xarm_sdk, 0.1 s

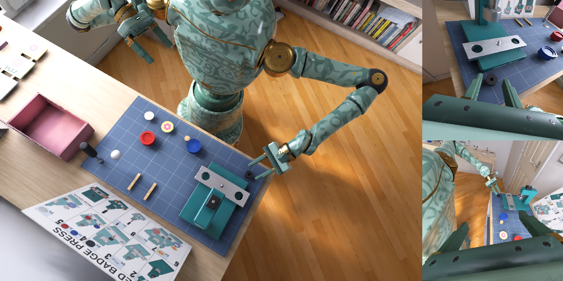R 335 -95 1141, 11 87 -48, 93 8 36, 110. L 439 366 892, 65 -45 -61, -57 -82 0, 43. Base. Camera 760 278 1815, -34 -11 -93, -49 87 8
right.set_servo_cartesian([334.7, -94.6, 1140.5, 143.0, -52.9, 125.9])
right.set_gripper_position(850)
left.set_servo_cartesian([439.2, 365.8, 891.9, 180.0, -52.5, -34.9])
left.set_gripper_position(335)
base.move(0.0, 0.0, 0.0)

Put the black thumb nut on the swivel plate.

right.set_servo_cartesian([335.1, -94.8, 1140.4, 143.0, -52.9, 126.0])
left.set_servo_cartesian([448.5, 358.9, 880.3, 179.7, -52.9, -34.2])
base.move(0.0, 0.1, 0.0)
